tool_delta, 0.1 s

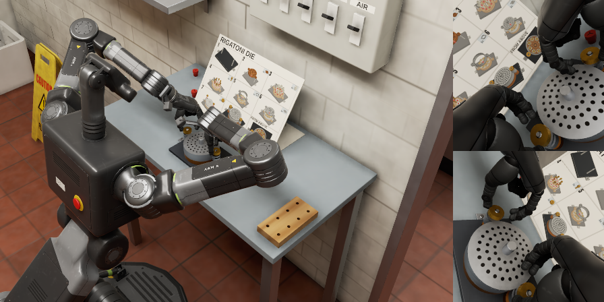R -46 1166 1315, 0 100 0, 12 0 99, 37, tips 16 19 125, 23 70 125, 7 70 125, -10 40 66, -22 40 59. L -131 1167 1425, 0 100 0, -95 0 -30, 38, tips 15 -18 125, 24 -70 125, 7 -71 125, -10 -40 66, -22 -40 59. Base. Camera 1245, 0 67 74, 100 0 0

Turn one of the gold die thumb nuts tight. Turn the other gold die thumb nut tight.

R511499500500500500492t503509498i501500500m500500500r500500500l500500500 L487501500500500500492t496491498i500500500m500500500r500500500l500500499 B500500500
